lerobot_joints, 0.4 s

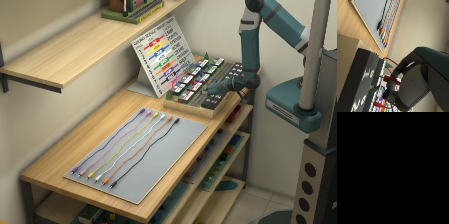R joints -33 45 142 -76 -66, 464 233 925, 84 -11 -53, 18 98 9, 1, tips 18 35 106, 19 56 108, 6 44 63. Torso joints 697. Base. Camera -1200 1541 2102, 71 -47 -52, -55 -84 0
{"j1.pos": -33.0, "j2.pos": 44.8, "j3.pos": 142.4, "j4.pos": -75.5, "j5.pos": -65.6, "grip.pos": 1, "thumb_x.pos": 18.0, "thumb_y.pos": 34.5, "thumb_z.pos": 105.9, "index_x.pos": 18.6, "index_y.pos": 55.7, "index_z.pos": 107.7, "middle_x.pos": 6.2, "middle_y.pos": 44.4, "middle_z.pos": 63.0, "t1.pos": 697.2, "forward.pos": 0.0, "left.pos": 0.0, "turn_left.pos": 0.0}

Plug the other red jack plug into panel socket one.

{"j1.pos": -33.0, "j2.pos": 47.9, "j3.pos": 141.5, "j4.pos": -78.9, "j5.pos": -65.6, "grip.pos": 1, "thumb_x.pos": 17.0, "thumb_y.pos": 40.5, "thumb_z.pos": 102.9, "index_x.pos": 20.5, "index_y.pos": 49.9, "index_z.pos": 103.7, "middle_x.pos": 6.2, "middle_y.pos": 45.4, "middle_z.pos": 63.0, "t1.pos": 697.2, "forward.pos": 0.0, "left.pos": 0.0, "turn_left.pos": 0.0}
